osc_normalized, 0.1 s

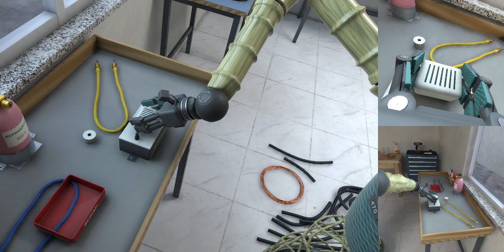R 822 -191 96, 81 -15 -56, -18 -98 0, 70. Camera 681 420 750, 0 -68 -73, -98 -15 14

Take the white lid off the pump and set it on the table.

[0.000, 0.000, 0.050, 0.000, 0.000, 0.000, -0.07]
